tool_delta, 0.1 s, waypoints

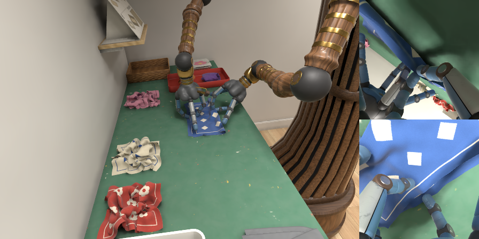R -1 625 1044, 5 100 0, -100 5 -9, 29, tips 0 -25 179, 146 0 157, 0 24 178, -146 0 157. L 116 605 1051, -76 64 -6, 64 77 6, 0, tips 0 7 176, 146 0 157, 0 -12 174, -146 0 157. Base. Camera 644, -5 52 85, 99 10 0

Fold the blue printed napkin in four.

R500500502499500500494t500500500i501500499m500495500r500500501 L500501500500500500501t500495497i500500500m500509494r500500500 B500500501
